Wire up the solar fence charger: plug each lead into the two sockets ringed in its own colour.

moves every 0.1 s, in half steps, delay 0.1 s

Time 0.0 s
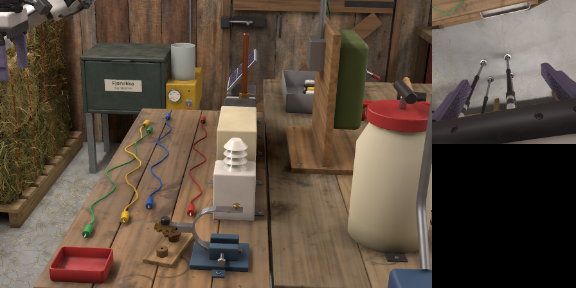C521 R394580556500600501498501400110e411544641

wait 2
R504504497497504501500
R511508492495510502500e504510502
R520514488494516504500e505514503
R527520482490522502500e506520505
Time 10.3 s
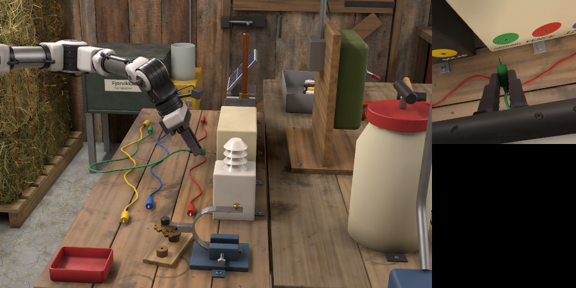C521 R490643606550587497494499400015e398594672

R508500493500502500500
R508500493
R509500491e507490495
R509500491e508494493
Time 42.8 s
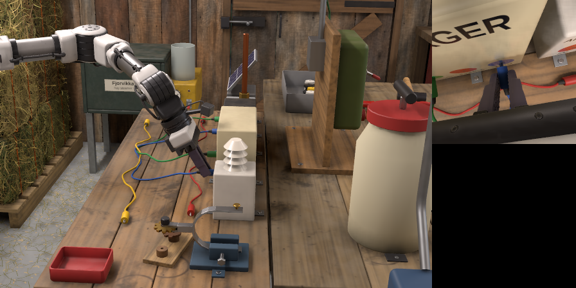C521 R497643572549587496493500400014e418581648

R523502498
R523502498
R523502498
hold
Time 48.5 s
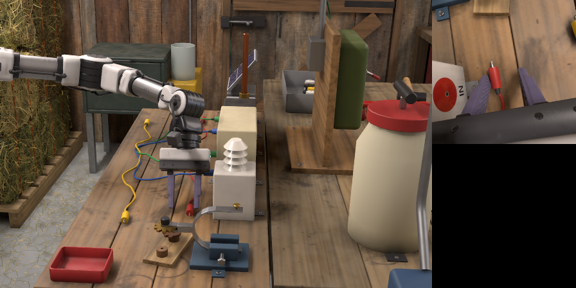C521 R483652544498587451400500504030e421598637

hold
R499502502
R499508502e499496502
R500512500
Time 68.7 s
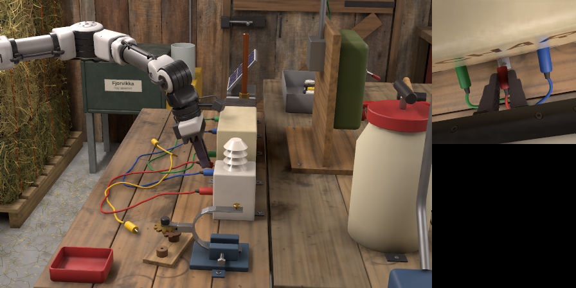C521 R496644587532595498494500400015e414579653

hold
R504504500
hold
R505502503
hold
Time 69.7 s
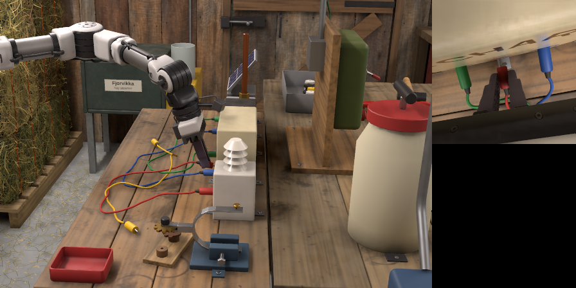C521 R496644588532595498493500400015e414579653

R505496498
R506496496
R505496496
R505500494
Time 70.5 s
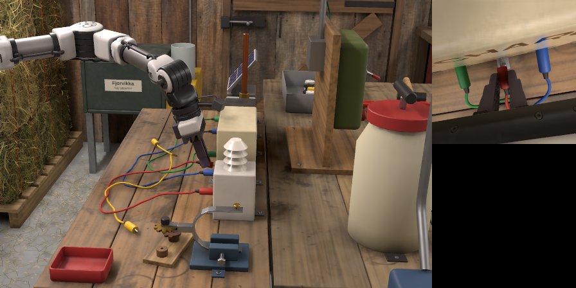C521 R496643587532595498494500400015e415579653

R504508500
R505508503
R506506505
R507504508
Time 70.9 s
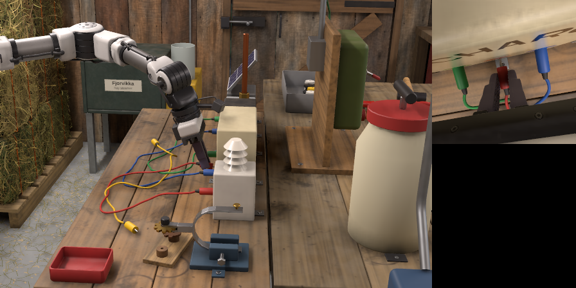C521 R496644587533594498493500400015e415580653

R506502510
R506502510
R507500508
R505498507
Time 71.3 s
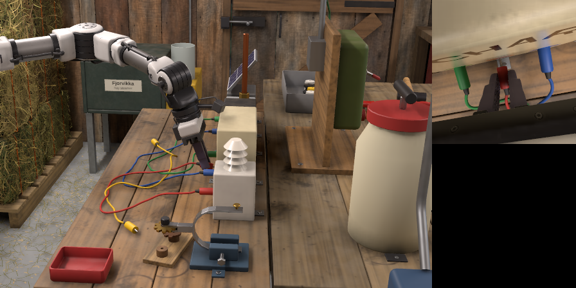C521 R496645588532595497493500400015e414580653

R506496505
R505496503
R505494503
R506494501
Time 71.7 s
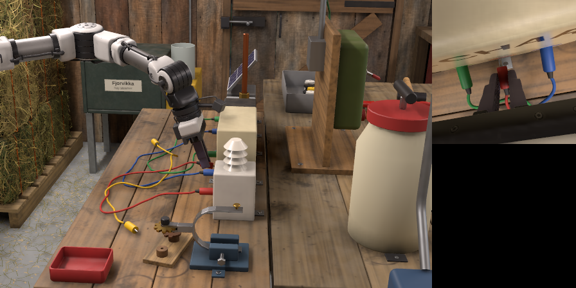C521 R496644588532595498493500400015e414580654

R506492501
R505494498
R506494496
R505494496
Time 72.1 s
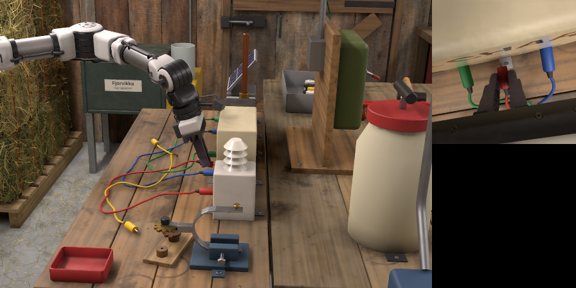C521 R496644588532595498493500400015e414580653

R505494496
R505496494
R505498494
R505498494
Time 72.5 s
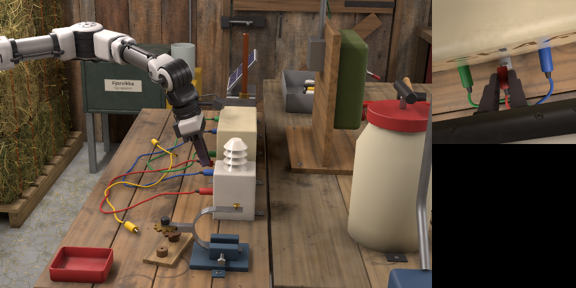C521 R496643588532595498494500400015e414579653

R505498494
R505500494
R505502494
hold
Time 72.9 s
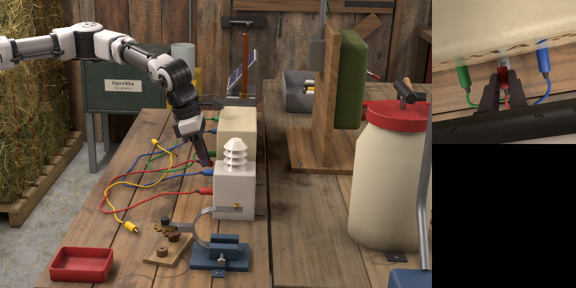C521 R496643587532595498494501400015e415579653

R505502496
R505504496
R506506496
R505506498
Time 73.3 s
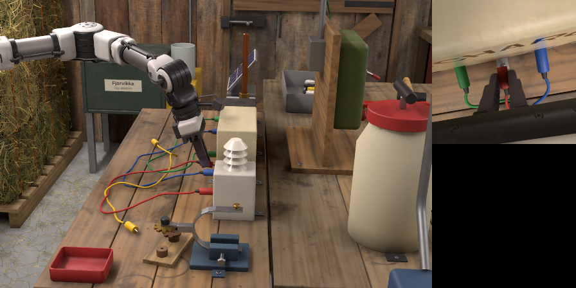C521 R496643586533595498494500400015e415580652

hold
R506506501
R505508503
hold
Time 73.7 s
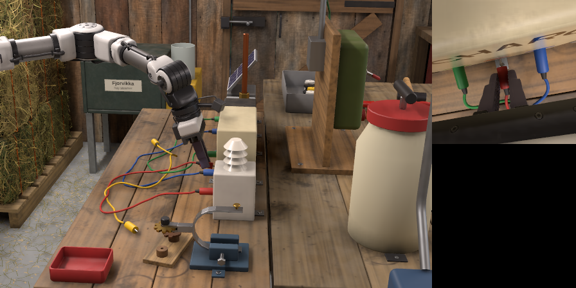C521 R496644586533595498493500400015e415580653

R506506505
R506506505
R506506505
R506504505
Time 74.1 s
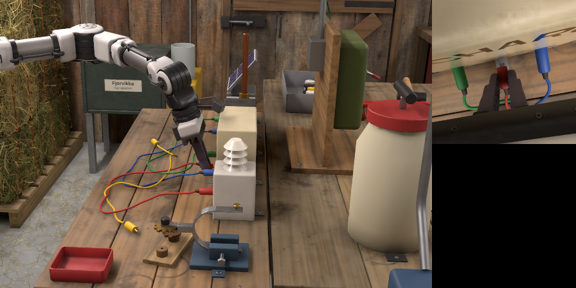C521 R496645587533594498493500400015e414581653

R505504507
R505504507
R505502507
R506502505
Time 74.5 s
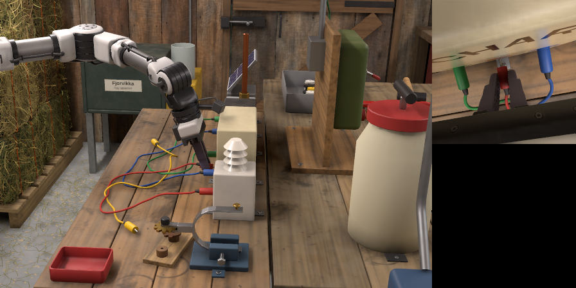C521 R496645587533595497493500400015e414581653

R506500505
hold
R506498505
R505498507
R505496507
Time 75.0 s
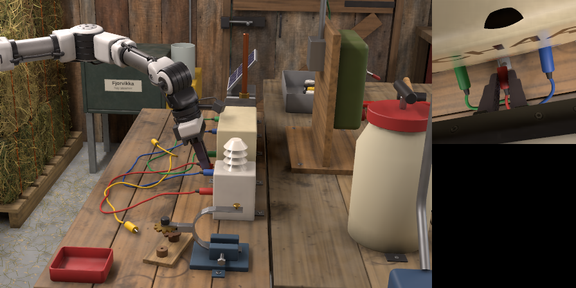C521 R496645588532595498493500400015e414581654

R506496505
hold
R506496501
R506494501
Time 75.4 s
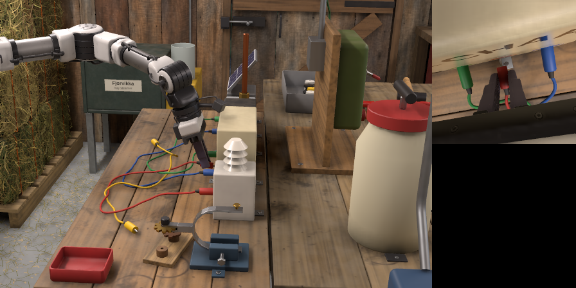C521 R496644588532595498493500400015e414581654

R506492501
hold
R505494498
R505494498
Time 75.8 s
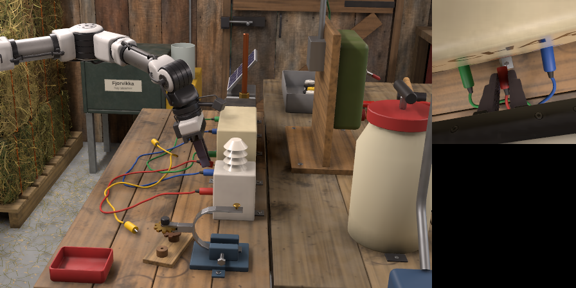C521 R496644589532595498493500400015e414580654

R506494496
R506494496
R506494496
R505494496
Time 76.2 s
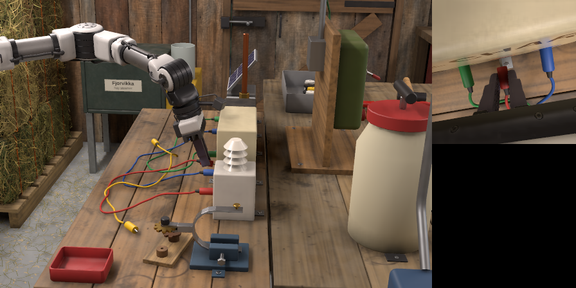C521 R496643588532595498493500400015e414580653

R505496494
hold
R505498494
hold
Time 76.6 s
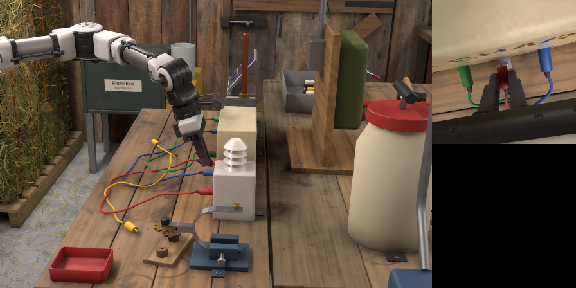C521 R496643588532595498494500400015e414580653

R505498494
R505500494
R505500494
R505502494
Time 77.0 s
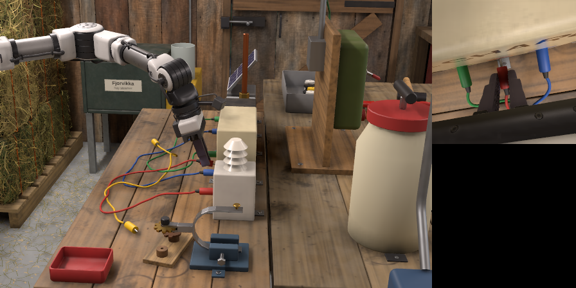C521 R496643587532595498494500400015e415580653

hold
hold
R505504496
hold
R506504496
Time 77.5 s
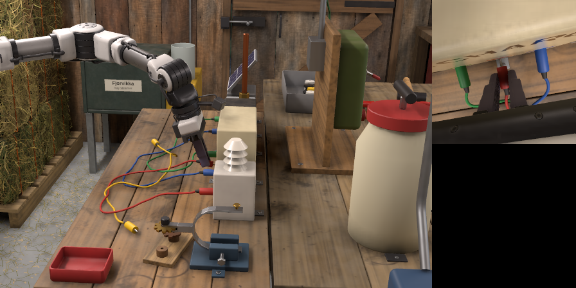C521 R496643586533595498494500400015e415580653

R505504498
R505506498
hold
R504506500
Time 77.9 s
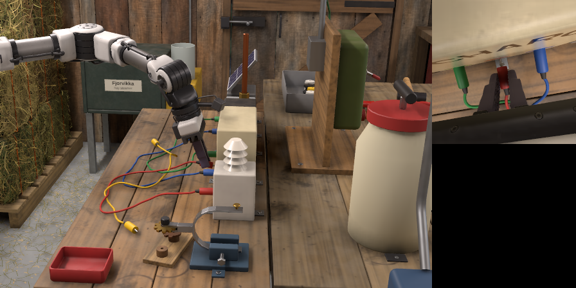C521 R496644586533594498493500400015e415581652

R504506500
R506508501
hold
R505504503
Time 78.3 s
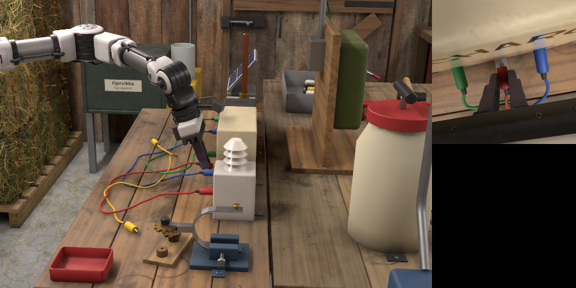C521 R496644586533594498493500400015e415581653

R505504503
R505506503
R506506505
hold
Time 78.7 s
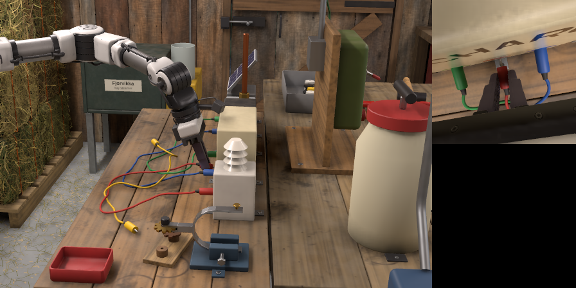C521 R496645587533594498493500400015e415581653

hold
R506502505
hold
R506504505
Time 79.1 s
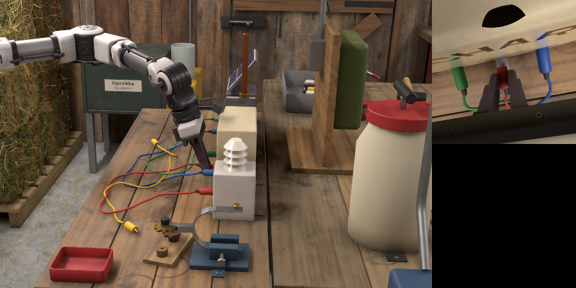C521 R496645587532595498493500400015e414582653

R505502507
hold
R506500505
hold
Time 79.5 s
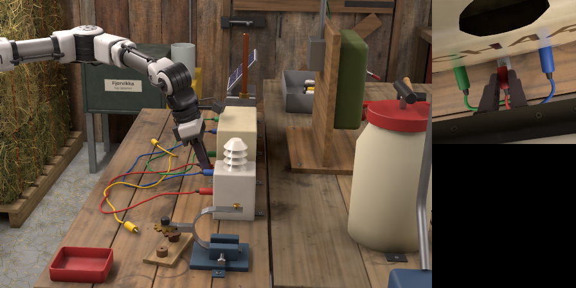C521 R496645588532595498493500400015e414582654

R507498504
R506498505
R506496505
R506496505
R506496505
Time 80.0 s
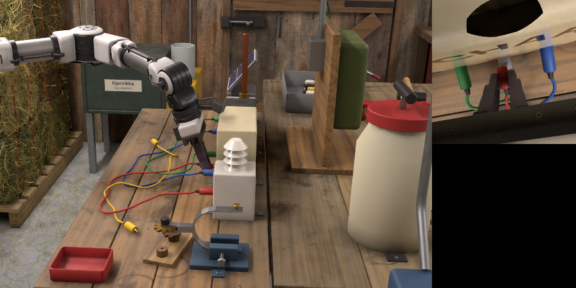C521 R496645588532595498493500400015e414582654

R506494505
hold
hold
R506494501
hold
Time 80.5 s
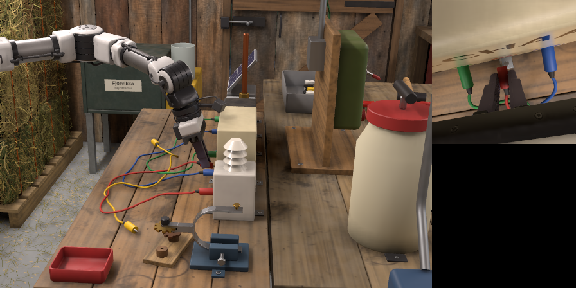C521 R496645589532595498493500400015e414581654

R508494502
R506494501
hold
R506492501
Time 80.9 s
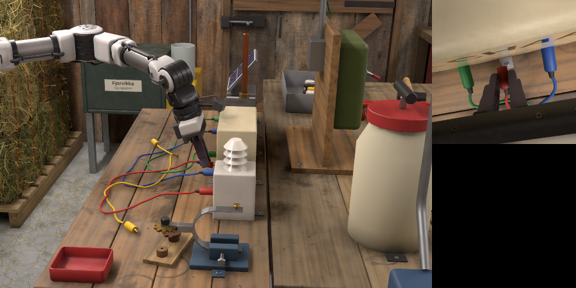C521 R496644589532595498493500400015e414581654

hold
R505494498
hold
R505496498
R506494496
